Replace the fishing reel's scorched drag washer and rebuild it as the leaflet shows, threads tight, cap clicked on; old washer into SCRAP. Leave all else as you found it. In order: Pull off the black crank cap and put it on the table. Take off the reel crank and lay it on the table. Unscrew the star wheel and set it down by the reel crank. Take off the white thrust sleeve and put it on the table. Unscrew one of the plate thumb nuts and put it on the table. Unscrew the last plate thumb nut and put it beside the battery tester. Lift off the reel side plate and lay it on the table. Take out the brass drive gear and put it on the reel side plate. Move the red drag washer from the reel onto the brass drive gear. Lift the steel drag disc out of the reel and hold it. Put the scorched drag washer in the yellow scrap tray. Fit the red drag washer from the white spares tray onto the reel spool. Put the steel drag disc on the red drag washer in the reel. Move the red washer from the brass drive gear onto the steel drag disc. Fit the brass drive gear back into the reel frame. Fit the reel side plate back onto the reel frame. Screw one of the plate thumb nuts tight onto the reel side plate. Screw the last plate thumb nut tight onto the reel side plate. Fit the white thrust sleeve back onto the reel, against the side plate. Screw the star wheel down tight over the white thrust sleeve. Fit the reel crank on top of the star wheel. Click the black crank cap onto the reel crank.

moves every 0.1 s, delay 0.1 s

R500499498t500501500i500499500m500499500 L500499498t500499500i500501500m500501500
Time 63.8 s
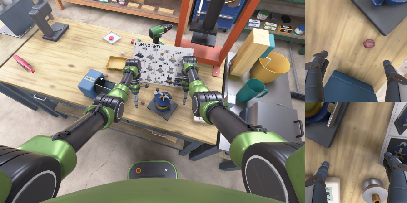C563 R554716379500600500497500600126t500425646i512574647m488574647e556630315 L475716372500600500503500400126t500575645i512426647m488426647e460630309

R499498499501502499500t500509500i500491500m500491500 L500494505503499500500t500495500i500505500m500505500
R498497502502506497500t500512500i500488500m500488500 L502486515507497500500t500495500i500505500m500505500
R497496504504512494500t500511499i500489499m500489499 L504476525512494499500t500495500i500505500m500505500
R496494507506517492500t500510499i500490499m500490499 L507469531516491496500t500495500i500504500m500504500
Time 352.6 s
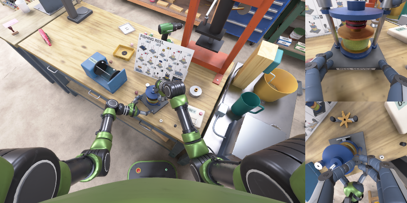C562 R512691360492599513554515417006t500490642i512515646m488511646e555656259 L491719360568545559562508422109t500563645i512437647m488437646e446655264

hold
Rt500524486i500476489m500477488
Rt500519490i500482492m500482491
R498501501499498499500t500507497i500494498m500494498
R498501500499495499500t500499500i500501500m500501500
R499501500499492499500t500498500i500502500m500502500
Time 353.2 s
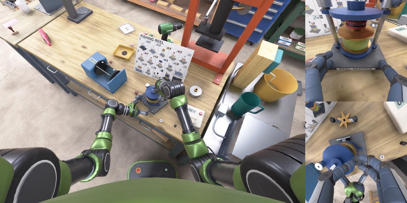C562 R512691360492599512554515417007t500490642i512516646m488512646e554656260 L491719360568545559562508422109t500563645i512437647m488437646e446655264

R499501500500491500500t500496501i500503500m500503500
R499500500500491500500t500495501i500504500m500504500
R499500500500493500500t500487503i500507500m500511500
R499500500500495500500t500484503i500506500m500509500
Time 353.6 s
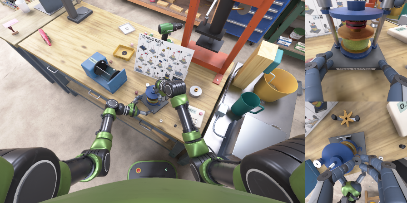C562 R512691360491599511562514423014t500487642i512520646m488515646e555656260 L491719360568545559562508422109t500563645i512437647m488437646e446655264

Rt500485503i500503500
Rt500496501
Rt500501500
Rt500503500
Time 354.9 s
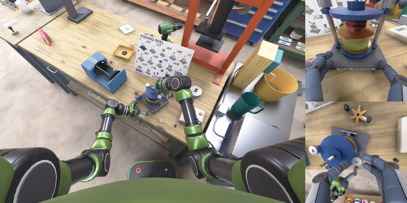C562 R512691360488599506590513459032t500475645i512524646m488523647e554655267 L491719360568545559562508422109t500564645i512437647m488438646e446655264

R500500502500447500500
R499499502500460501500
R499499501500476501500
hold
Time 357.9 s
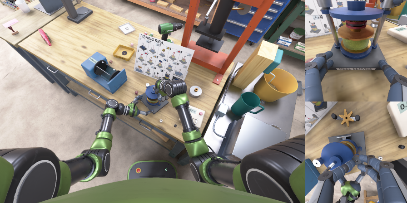C562 R512691360492599511557514419006t500489643i512515646m488510645e555656260 L491719360568545559562508422109t500563645i512437647m488438646e446655264

R499502501t500521488m500482491
Rt500522487i500479490m500481490
hold
Rt500523487i500478490
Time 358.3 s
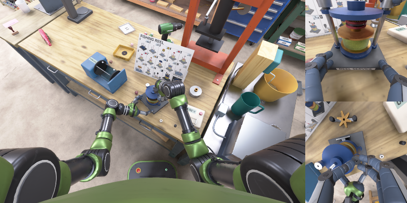C562 R512691360492599512554514417006t500489643i512515646m488509645e555656259 L491719360568545559562508422109t500563645i512437647m488437646e446655264

R499502501500499499500t500515492i500485493m500488494
R499502501500496499500t500499499i500498498m500503499
R499502501500493499500t500488502i500507500m500513501
R499501501500492500500t500485503i500508501m500515502
R499501501500492500500t500484504i500508501m500513502
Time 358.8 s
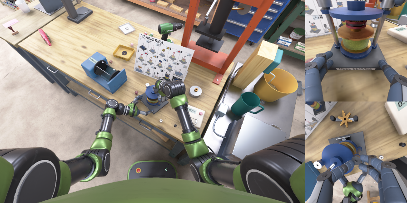C562 R512691360492599512559514420021t500481644i512520646m488519646e555656260 L491719360568545559562508422109t500563645i512437647m488437646e446655264

R500500500500493500500t500492502i500504501m500506501
R500499500500495500500t500499500i500501500m500501500
hold
Rt500502500
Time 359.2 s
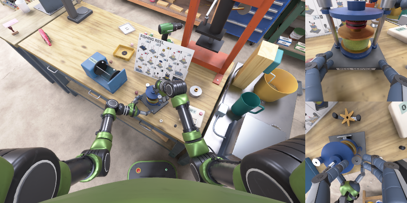C562 R512691359491599511563514424033t500474645i512524647m488524647e555656260 L491719360568545559562508422109t500564645i512437647m488438646e447655264

hold
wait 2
R500500501500491500500
R501500502500482499500
R501500502500475499500
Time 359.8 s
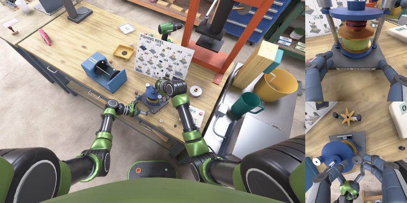C562 R512691360490599511567514427031t500476646i512524646m488524646e555656261 L491719360568545559562508422109t500564645i512437647m488438646e447655264

R501500502500470500500
R501500502499462500500
R500500502499454500500
R500500502500447500500
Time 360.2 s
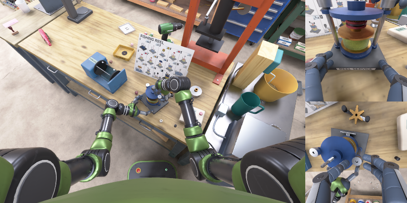C562 R513691360488599507587513453031t500476646i512524646m488524646e554655267 L491719360568545559562508422109t500564645i512437647m488438646e446655264

R500500501500447501500
R499499501500460501500
R499499501500476501500
hold
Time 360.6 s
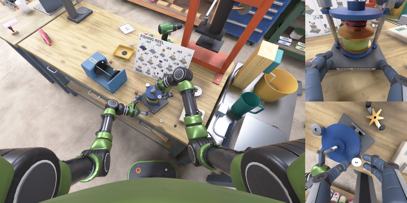C562 R513691360487599500599513498031t500476646i512524646m488524646e553653276 L491719360568545559562508422110t500564645i512437647m488438646e446655263

hold
hold
hold
R500500499t500504500i500496500m500496500
R501501497t500505500m500495500
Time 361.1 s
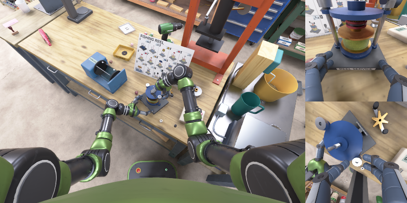C562 R512691360486599499599514508031t500476646i512524646m488524646e553652278 L491719360568545559563508422110t500564645i512437647m488438646e447655264

Rt500505500i500495500
Rt500505500i500495500m500495500
Rt500505500i500495500m500495500
Rt500503500i500495500m500495500
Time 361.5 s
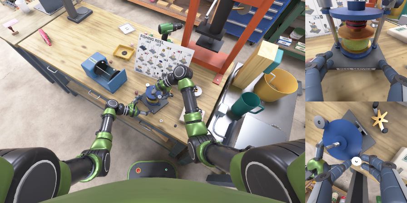C562 R513691359486599499599514508019t500482646i512518646m488518646e553653278 L491719360568545559563508422110t500564645i512437647m488438646e446655264

Rt500500499i500501500m500495500
Rt500500499m500495500
R499501500500502500500i500500499m500495500
R499500500500506500500m500498500
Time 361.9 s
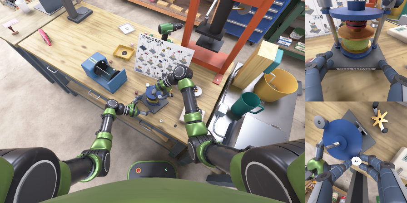C562 R513691359486599499599514507017t500481645i512518647m488513647e553653277 L491719360568545559563508422110t500564645i512437647m488438646e447655264

R499500500500515500500t500511496i500491497m500492497
R499500499500525500500t500521490i500483494m500485492
R498500499500533500500t500527486i500478491m500478489
R498500499500537500500t500522489i500482493m500481491
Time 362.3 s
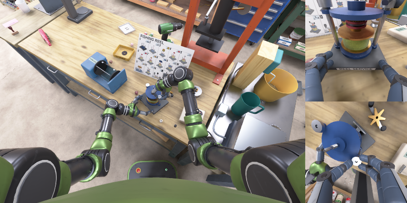C562 R513691359486599501599514495012t500485644i512515646m488511646e553653275 L491719360567545559563508422110t500564645i512437647m488438646e446655263

R497501499500539500500i500482492
R497501500500540500500t500519490i500481491
R498501501501540500500i500480491
R499501502501540500500t500520490i500479491
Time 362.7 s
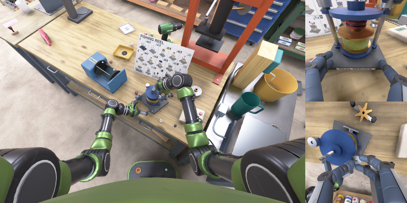C562 R512691359488599506587514453001t500489642i512516646m488498641e554656265 L491719361568545559562508422109t500563645i512437647m488437646e446655264

R500501503501540499500t500520489
R501501503501538499500
R501501503501529499500t500522488i500476490m500494497
hold
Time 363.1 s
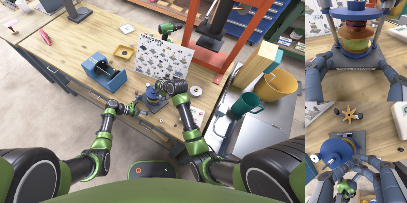C562 R512691359491599510562514423001t500489642i512517646m488497640e555656260 L491719361568544559563508422109t500564645i512437647m488438647e447655264

Rt500523487i500474489m500493496
hold
hold
hold
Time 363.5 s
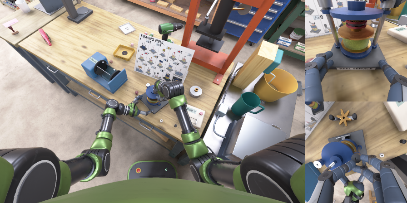C562 R511691359492599512553514417000t500490642i512517647m488497640e555656259 L491719360568544559562508422110t500564645i512437647m488438647e447655264

R504501503500498500500i500474488
R505501503500495500500t500515492i500481492m500501499
R505501503500493499500t500499500i500495497m500515504
R504501503500491499500t500487503i500505500m500524506
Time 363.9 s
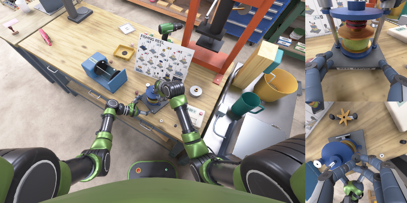C562 R511691359491599511557514419003t500490642i512518646m488500641e555656260 L491719360568544559562508422110t500564645i512437647m488438647e447655264

R504501503501492499500t500485504i500506501m500523506
R502501502500492500500t500484504i500506501
Rt500492501i500503500
Rt500499500
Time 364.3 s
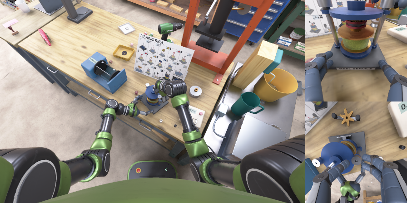C562 R512691359491599511563514424032t500474646i512524647m488522647e555656260 L491719360568545559562508422110t500563645i512437647m488437646e446655263

hold
hold
hold
R500500501500491500500
R500500502500482499500
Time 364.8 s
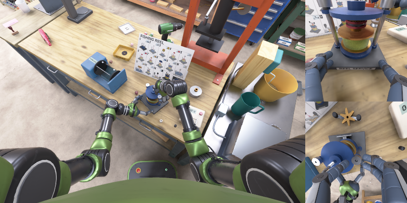C562 R512691359491599511564514425031t500475646i512524646m488523647e555656260 L491719360568545559562508422110t500563645i512437647m488437646e447655264

R501500503500475499500
R501500503500471500500
R501500502500463500500
R500500501500454500500
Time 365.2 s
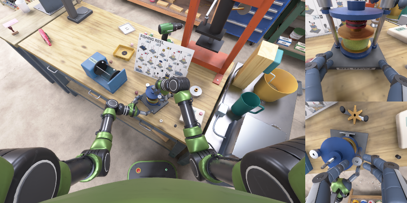C562 R512691360489599508581513444031t500475646i512524646m488523647e554656263 L491719360568545559562508422110t500563645i512437647m488437646e447655264

R500499501500447500500
R500499501500446501500
R500499501500460501500
R500499501500476501500
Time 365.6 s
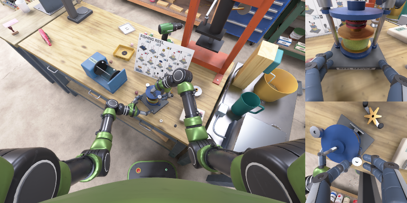C562 R512691360487599501599513499031t500475646i512524646m488523647e553653276 L491719360568545559562508422110t500564645i512437647m488437646e447655263

hold
hold
hold
hold
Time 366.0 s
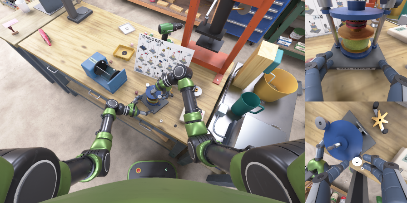C562 R512691360486599499599514508031t500475646i512524646m488523647e553652278 L491719360568545559562508422110t500564645i512437647m488438646e447655264

Rt500504500i500496500m500495500
R500501499t500505500i500495500
Rt500505500m500494500
Rt500505500i500495500m500494500
Rt500505500i500495500m500494500
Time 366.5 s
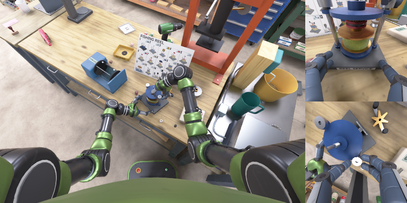C562 R513691360486599499599514508022t500480646i512519646m488518647e553652278 L491719360568545559562508422110t500564645i512437647m488438646e447655264

Rt500505500i500495500m500494500
Rt500501499i500499499m500498499
Rt500513494i500491496m500490495
R499501500500502500500t500524488i500481492m500481491
R499500500500506500500t500531482i500475488m500475487
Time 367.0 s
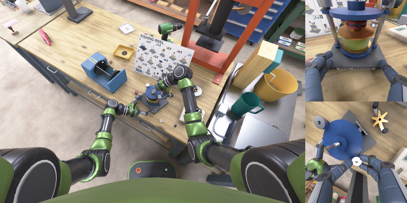C562 R513691359486599499599514507012t500486644i512516646m488513646e553652278 L491719360568545559562508422110t500564645i512437647m488438646e447655264

R499500500500515500500t500527485i500476489m500478489
R499501500500525500500m500478489
R499501500500533500500
R499501501500538500500
